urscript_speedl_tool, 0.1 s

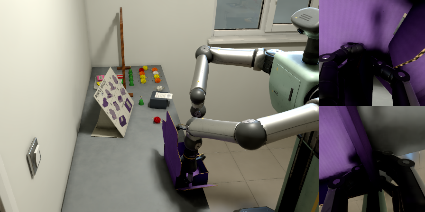R 177 944 1226, -9 100 0, 8 0 100, 10, tips 0 -12 145, 23 9 147, 0 16 147, -23 -5 136. L 128 961 1001, -11 99 2, 47 7 -88, 0, tips 0 -1 141, 23 -24 145, 0 -16 146, -23 -20 146. Base. Camera 981, 1 49 87, 100 -1 0

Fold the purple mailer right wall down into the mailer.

speedl(in_tool([0.004, 0.012, 0.000, 0.13, -0.11, 0.00]), a=5) # right
rq_move(254) # right
set_thumb([0.000, 0.000, 0.000]) # right
set_index([0.000, 0.000, 0.000]) # right
set_middle([0.000, 0.000, 0.000]) # right
set_ring([0.000, 0.000, 0.000]) # right
speedl(in_tool([0.000, 0.000, 0.000, 0.00, 0.00, 0.00]), a=5) # left
rq_move(255) # left
set_thumb([0.000, 0.000, 0.000]) # left
set_index([0.000, 0.000, 0.000]) # left
set_middle([0.000, 0.000, 0.000]) # left
set_ring([0.000, 0.000, 0.000]) # left
set_base([0.000, 0.000, 0.00])
